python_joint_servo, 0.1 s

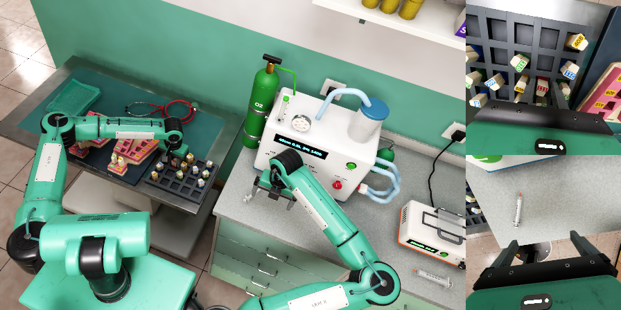R joints 105 55 -88 114 -77 99 -121, 512 -265 257, 0 0 -100, 0 -100 0, 110. L joints 88 33 -99 89 88 -80 -125, 634 157 44, -1 0 -100, 3 100 0, 33. Torso joints 530. Camera -79 -243 1248, 57 13 -81, 36 -93 11
right.servo_j([1.828, 0.966, -1.539, 1.982, -1.339, 1.734, -2.104])
right.gripper.move(0.110)
left.servo_j([1.529, 0.573, -1.730, 1.559, 1.540, -1.394, -2.182])
left.gripper.move(0.033)
torso.move(0.530)

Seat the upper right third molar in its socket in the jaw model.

left.servo_j([1.529, 0.574, -1.730, 1.560, 1.541, -1.394, -2.181])
left.gripper.move(0.018)
